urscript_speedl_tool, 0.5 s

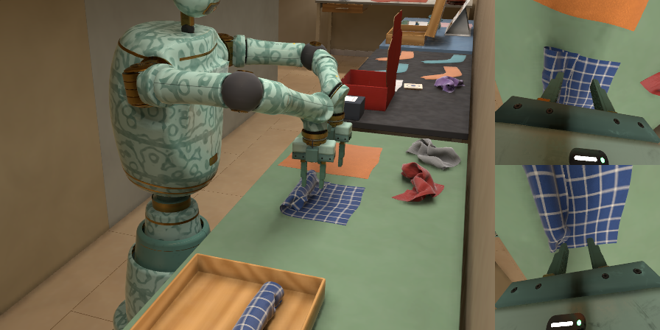R 176 623 1403, 0 100 0, 97 0 -26, 36. L 247 625 1569, 0 100 0, 93 0 -37, 51. Base. Camera 1512, 0 38 93, 100 0 0

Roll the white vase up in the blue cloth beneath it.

speedl(in_tool([0.040, -0.027, -0.012, 0.00, 0.00, -0.63]), a=5) # right
rq_move(148) # right
speedl(in_tool([0.083, -0.002, -0.008, 0.00, 0.00, 0.00]), a=5) # left
rq_move(78) # left
set_base([0.000, 0.000, 0.000])
